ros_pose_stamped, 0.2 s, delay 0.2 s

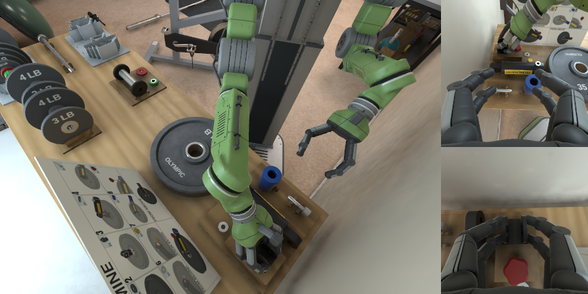R 693 -29 80, 37 51 -77, 81 -59 0, 31, tips 18 -23 146, 18 24 146, -18 24 146, -18 -24 146. L 476 62 195, 64 -46 -62, -58 -81 0, 68, tips 18 42 147, 18 -42 147, -18 -42 147, -18 42 147. Base. Camera 772 -169 653, -54 -3 -84, -16 98 7
right_pose: {position: {x: 0.6928, y: -0.0289, z: 0.0802}, orientation: {x: -0.840, y: -0.426, z: -0.300, w: 0.152}}
right_gripper: {position: 0.0312}
right_thumb: {thumb_x: 0.0184, thumb_y: -0.0235, thumb_z: 0.1457}
right_index: {index_x: 0.0184, index_y: 0.0237, index_z: 0.1460}
right_middle: {middle_x: -0.0184, middle_y: 0.0237, middle_z: 0.1460}
right_ring: {ring_x: -0.0184, ring_y: -0.0235, ring_z: 0.1460}
left_pose: {position: {x: 0.4762, y: 0.0616, z: 0.1946}, orientation: {x: 0.856, y: -0.276, z: 0.417, w: 0.134}}
left_gripper: {position: 0.0676}
left_thumb: {thumb_x: 0.0184, thumb_y: 0.0418, thumb_z: 0.1470}
left_index: {index_x: 0.0184, index_y: -0.0419, index_z: 0.1466}
left_middle: {middle_x: -0.0184, middle_y: -0.0419, middle_z: 0.1466}
left_ring: {ring_x: -0.0184, ring_y: 0.0416, ring_z: 0.1467}
base: {forward: 0.0000, left: 0.0000, turn_left: 0.000}

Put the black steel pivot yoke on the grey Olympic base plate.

right_pose: {position: {x: 0.6907, y: -0.0331, z: 0.1392}, orientation: {x: -0.839, y: -0.426, z: -0.304, w: 0.152}}
right_gripper: {position: 0.0163}
right_thumb: {thumb_x: 0.0184, thumb_y: 0.0038, thumb_z: 0.1334}
right_index: {index_x: 0.0184, index_y: -0.0173, index_z: 0.1245}
right_middle: {middle_x: -0.0184, middle_y: -0.0173, middle_z: 0.1245}
right_ring: {ring_x: -0.0184, ring_y: 0.0169, ring_z: 0.1246}
left_pose: {position: {x: 0.4769, y: 0.0605, z: 0.1940}, orientation: {x: 0.852, y: -0.286, z: 0.417, w: 0.133}}
left_gripper: {position: 0.0677}
left_thumb: {thumb_x: 0.0184, thumb_y: 0.0416, thumb_z: 0.1470}
left_index: {index_x: 0.0184, index_y: -0.0421, index_z: 0.1468}
left_middle: {middle_x: -0.0184, middle_y: -0.0421, middle_z: 0.1468}
left_ring: {ring_x: -0.0184, ring_y: 0.0424, ring_z: 0.1468}
base: {forward: 0.0000, left: 0.0003, turn_left: 0.000}
